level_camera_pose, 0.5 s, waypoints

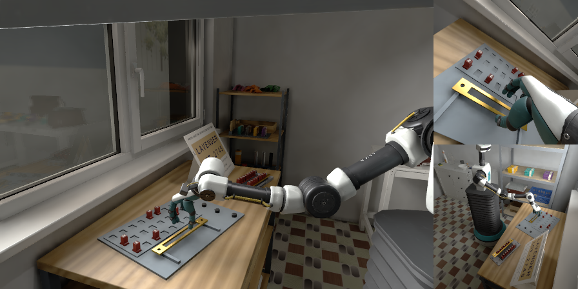R -104 477 816, 0 100 0, -82 0 58, 49, tips 15 15 124, 24 79 126, 6 79 126, -10 41 66, -21 40 59. Base. Camera 544, 0 25 97, 100 -2 0
R474619454500600500418500558049t500500500i500500500m500500500r500500500l500500500 B500500500

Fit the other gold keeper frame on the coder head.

R473629455500600500418500557050t500499500i500501500m500501500
